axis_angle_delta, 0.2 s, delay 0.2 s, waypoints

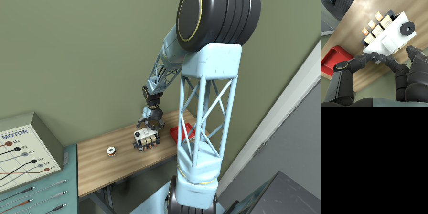R 500 -151 970, 2 1 -100, 85 53 2, 21, tips 0 -24 175, 30 94 176, 0 20 177, -30 94 176. Camera 8 153 1648, 61 -44 -66, -59 -81 0

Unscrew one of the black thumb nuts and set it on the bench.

position: 0.0 0.0 0.0; rotation: 0.00 -0.02 1.00 12.8; gripper: 0.7; thumb: 0.0 2.3 -1.0; index: 0.0 0.0 0.0; middle: 0.0 -3.8 -2.0; ring: 0.0 0.0 0.0
